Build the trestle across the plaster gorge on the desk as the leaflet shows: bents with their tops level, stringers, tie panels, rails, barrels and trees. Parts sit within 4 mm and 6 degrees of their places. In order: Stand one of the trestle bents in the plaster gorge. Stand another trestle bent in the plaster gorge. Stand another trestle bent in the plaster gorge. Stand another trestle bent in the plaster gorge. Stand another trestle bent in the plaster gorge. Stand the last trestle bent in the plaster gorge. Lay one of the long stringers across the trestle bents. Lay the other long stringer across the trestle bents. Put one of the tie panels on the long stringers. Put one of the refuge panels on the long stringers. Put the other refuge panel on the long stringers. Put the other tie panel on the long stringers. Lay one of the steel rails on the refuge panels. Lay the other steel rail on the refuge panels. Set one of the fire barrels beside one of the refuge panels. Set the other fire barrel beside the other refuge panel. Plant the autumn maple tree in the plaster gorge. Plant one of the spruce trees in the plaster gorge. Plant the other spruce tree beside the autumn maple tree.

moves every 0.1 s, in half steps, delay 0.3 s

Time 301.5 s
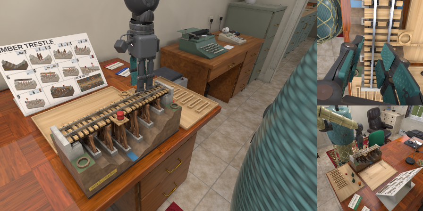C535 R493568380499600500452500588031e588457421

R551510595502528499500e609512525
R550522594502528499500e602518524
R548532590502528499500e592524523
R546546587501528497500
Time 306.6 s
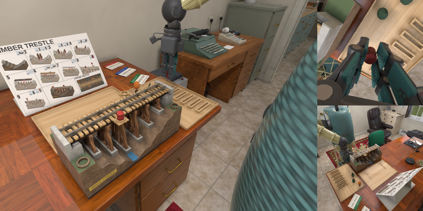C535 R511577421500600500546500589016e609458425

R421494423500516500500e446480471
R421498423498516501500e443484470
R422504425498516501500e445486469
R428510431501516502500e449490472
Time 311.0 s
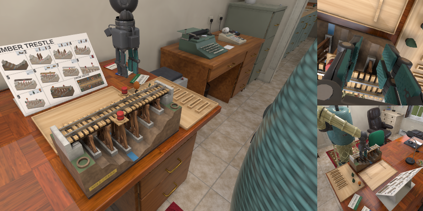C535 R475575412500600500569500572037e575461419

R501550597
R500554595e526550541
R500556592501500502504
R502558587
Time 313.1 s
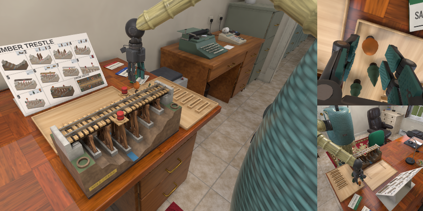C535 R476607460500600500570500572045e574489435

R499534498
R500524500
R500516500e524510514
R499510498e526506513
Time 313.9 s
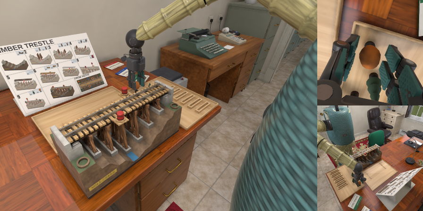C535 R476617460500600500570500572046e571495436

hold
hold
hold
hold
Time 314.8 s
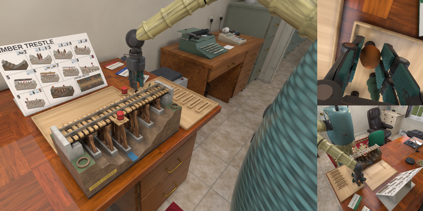C535 R475617460500600500570500572030e571495437

R499494498
R498486497
R493472483
R484462465
R474456439
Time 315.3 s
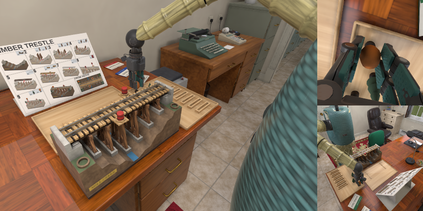C535 R475616460500600500570500572030e571494436

R467456420e502456480
R463462408e497460479
R462466406e493460476
R459466406e488460472
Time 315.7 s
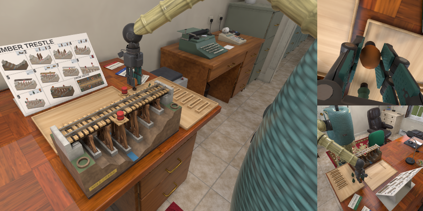C535 R472607450500600500570500572030e568486431

R460468403e488462472
R460470403e488464472
R460472403e487464470
R460474403e486466469
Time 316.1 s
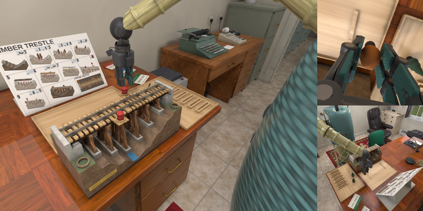C535 R464600432500600501570500572030e563480425

R459472401e485468467
R459474401e485470467
R460474403e484470465
R460476403e484470465
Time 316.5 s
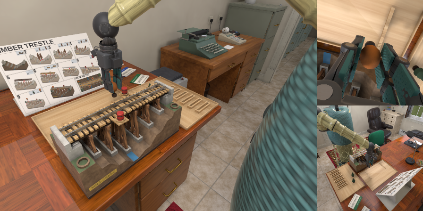C535 R455592408500600501570500572030e551472413

R459476401e484474465
R457478402e483476463
R459478401
R461482400
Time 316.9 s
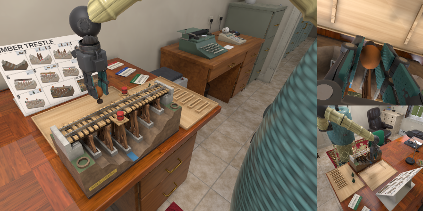C535 R446586386500600501570499572030e542468402

R459484401e484482461
R461490409e485488467
R465498419e487488470
R474510439
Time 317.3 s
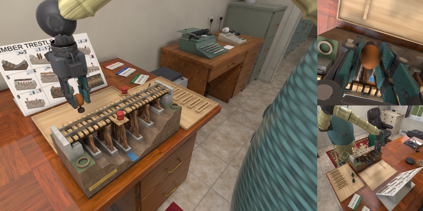C535 R437581364500600501570499572030e532466389

R483520459
R492522482
R497516495
hold
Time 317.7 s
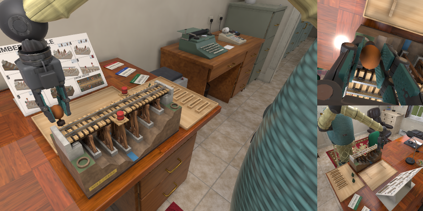C535 R431581349500600501570499572030e525467381

hold
hold
hold
hold
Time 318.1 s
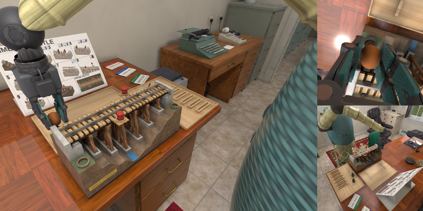C535 R430584347500600500570500572030e524468381

R497506499
R497510499499498498500
R497512499
R497512499
R497512499
R497512499
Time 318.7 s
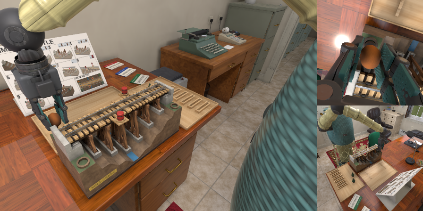C535 R430585347501600500569500572030e524469381

R497510499
hold
hold
R500504500500500500515
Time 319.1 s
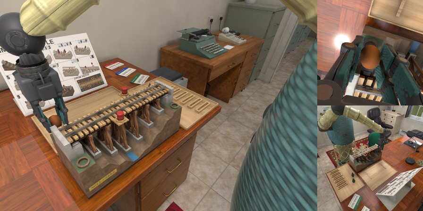C535 R430587347501600500569500572030e523470381

hold
hold
R497502499
hold
hold
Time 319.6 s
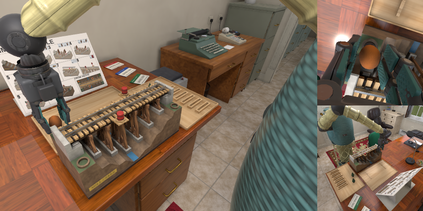C535 R430587347501600500569500572046e523470381

R499496498
R499486498
R497472499e533472518
R498460501e539468519
R504452511e546460524
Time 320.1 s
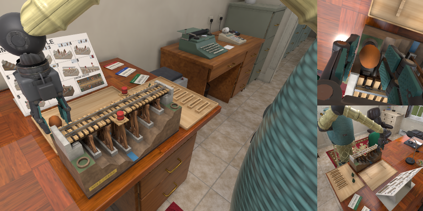C535 R430585347501600500569500572046e524469381

R514452524e556458532
R529466550e568462549
R544486576e578468563
R550502591e582476573
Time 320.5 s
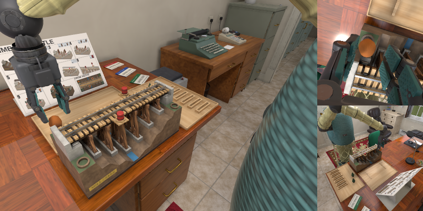C535 R431576349500600500569500572046e527466382

R553514592e582484573
R553520592e581488571
R553522592e580492567
R553526592e581494564
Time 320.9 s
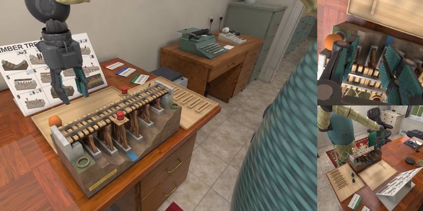C535 R441573366500600500569500572046e538461392

R553528592e580498562
R551528593e579502561
R553530592e580506558
R554532589502502499500e579508556
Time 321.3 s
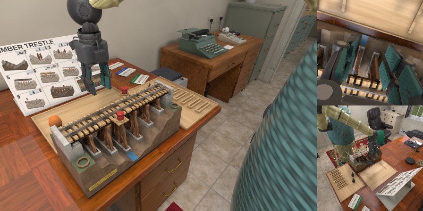C535 R454578386500600499569500573046e550462404

R552530590e579510553
R552530590e578512552
R552532590e579514549
R552532590e578516547
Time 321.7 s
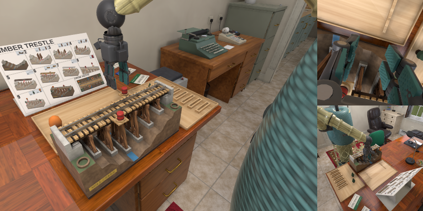C535 R467585409500600500569500572046e565466418

R554532589e579520544
R554532589e578520543
R551534588e574524540
R547534581e569524536
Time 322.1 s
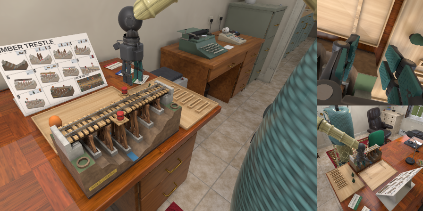C535 R479592429500600499569500572046e577471427

R543534574e562524531
R533530557e552520525
R522526538
R510520517
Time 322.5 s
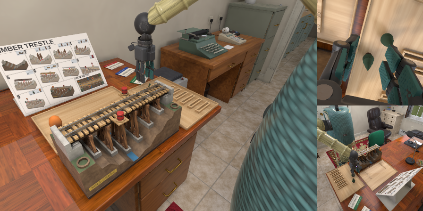C535 R490599448500600499569500572046e587477434

R502514503
hold
hold
R497502499
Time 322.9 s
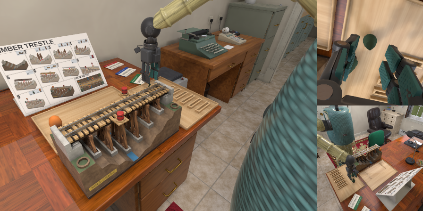C535 R494604453500600500569500572046e589480436

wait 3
R499510498
R499522498501500502500
R497536499
R499548498e512524514
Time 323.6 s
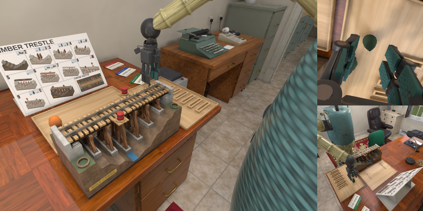C535 R493604453500600500569500572046e588480436

R499552498e512528516
R499550498
R499542498
R499532498
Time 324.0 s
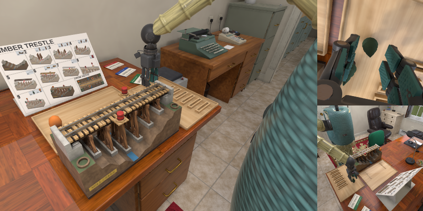C535 R493613453500600500569500572045e586485438

R500520500
R500512500
R497506499
hold
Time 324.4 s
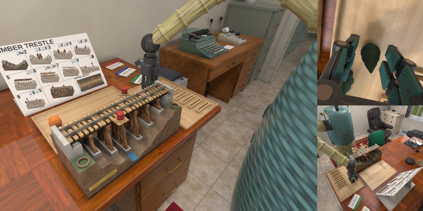C535 R493621453500600500569500572046e583489438

hold
R500502500500500500481
hold
hold
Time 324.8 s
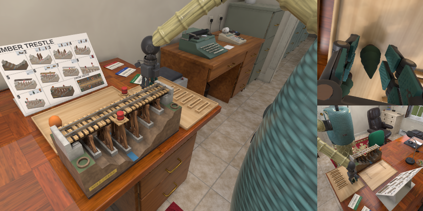C535 R493622453500600500569500572046e583489438

hold
hold
R499500498500500500494
hold
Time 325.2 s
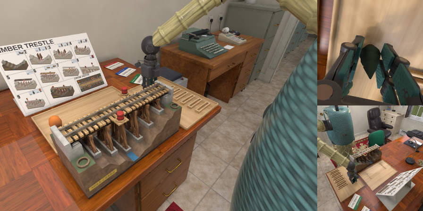C535 R493622453500600500569500572031e583489438

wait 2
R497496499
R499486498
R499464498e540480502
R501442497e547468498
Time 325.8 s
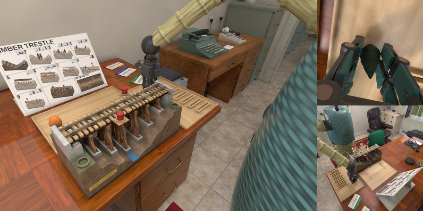C535 R493621453500600500569500572031e583489438

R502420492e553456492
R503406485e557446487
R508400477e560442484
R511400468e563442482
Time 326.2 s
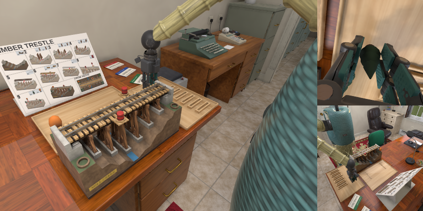C535 R494611453499600500569501572032e588482437

R516406456e566442478
R521414441e567444475
R525426428e566446474
R531440417e566450474
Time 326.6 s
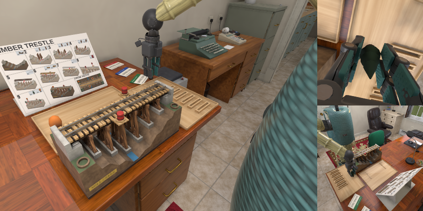C535 R496589447499600501569500572031e596469431

R535458408e561456474
R536474403e557460474
R539486399e555464475
R539490399e550468475
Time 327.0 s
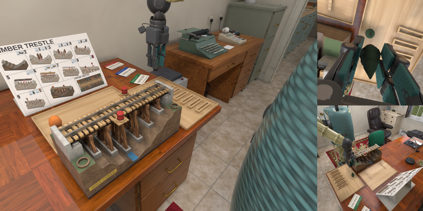C535 R502574431499600501569500572031e605457424

R539492396e548468475
R539496399e545470474
R534512407e535478480
R529532418e521488488
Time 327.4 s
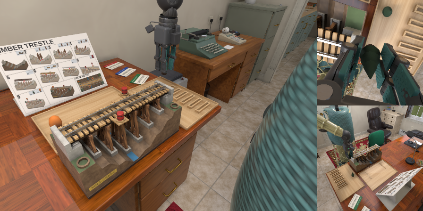C535 R511570409499600501569500572031e609448416

R521556444e503502501
R511574468e489514513
R504570486e491518517
R500554496e499516514
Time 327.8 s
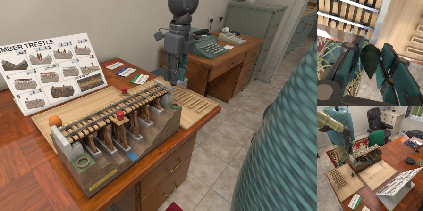C535 R519574390499600501569500572031e606444412

R499534498e514510513
R499518498
hold
hold
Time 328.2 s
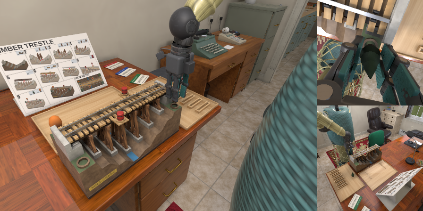C535 R520586388500600500569500572031e598446413

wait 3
R499504498
R499508498
R497512499
R498512501
